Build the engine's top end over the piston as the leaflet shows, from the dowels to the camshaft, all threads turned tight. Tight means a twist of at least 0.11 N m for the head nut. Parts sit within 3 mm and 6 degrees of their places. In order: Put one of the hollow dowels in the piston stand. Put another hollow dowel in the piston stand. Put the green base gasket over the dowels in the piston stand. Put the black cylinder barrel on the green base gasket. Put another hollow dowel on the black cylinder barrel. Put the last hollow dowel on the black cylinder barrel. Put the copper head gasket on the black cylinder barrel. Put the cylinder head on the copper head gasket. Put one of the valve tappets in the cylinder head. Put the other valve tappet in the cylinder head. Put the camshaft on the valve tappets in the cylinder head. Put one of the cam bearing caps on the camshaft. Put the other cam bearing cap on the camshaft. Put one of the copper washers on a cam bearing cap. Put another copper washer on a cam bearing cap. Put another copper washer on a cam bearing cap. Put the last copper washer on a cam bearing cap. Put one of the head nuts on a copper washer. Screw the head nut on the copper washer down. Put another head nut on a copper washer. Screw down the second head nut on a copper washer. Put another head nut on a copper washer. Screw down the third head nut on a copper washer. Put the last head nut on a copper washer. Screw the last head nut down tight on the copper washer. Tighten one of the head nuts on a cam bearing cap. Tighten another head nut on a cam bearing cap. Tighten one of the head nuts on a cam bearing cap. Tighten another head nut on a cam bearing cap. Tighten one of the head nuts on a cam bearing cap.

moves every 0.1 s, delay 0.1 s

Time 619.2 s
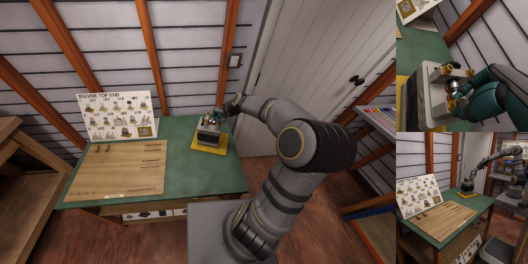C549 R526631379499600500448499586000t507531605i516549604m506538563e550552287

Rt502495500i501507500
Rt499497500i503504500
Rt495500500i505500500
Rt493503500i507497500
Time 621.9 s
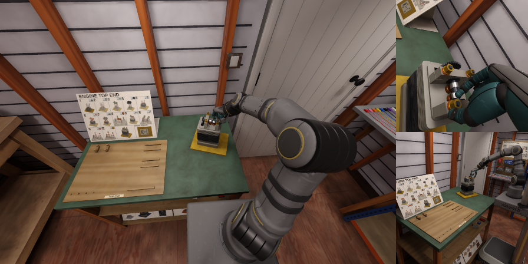C549 R526631379499600501448499586010t511525605i515557605m506538563e550552287

Rt502498500i497499500m499499499
Ri496500500
Rt503496500i497503500
hold
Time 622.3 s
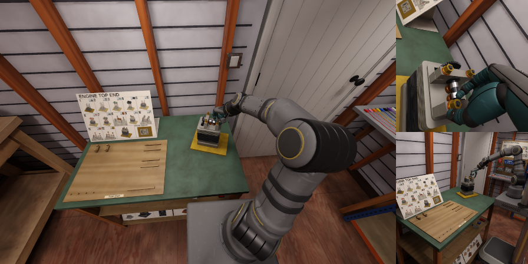C549 R526631379499600501448499586011t512523605i513556605m505537563e550552287

hold
hold
R501500501500497499500t500499500
R501501501499492499500
R501501502499484499500
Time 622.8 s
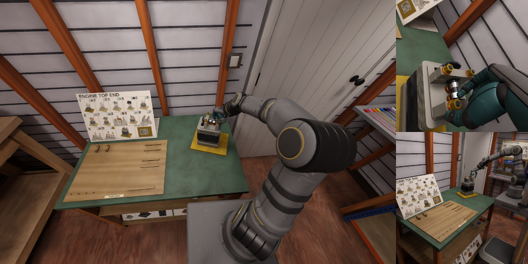C549 R526631379499600501448499585014t513521605i513559605m505537562e550552287

R501501502499478499500
R501500501500472500500
R500500500500468500500
R500500500500467500500
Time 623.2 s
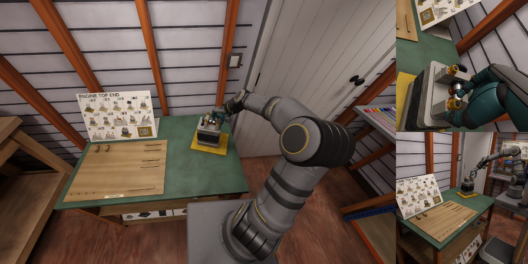C549 R526631379501600499429501571015t513520605i513559605m505537562e555556291

R500500501500470500500
R500500501500476500500
R500500500500482500500
R500500500500489500500
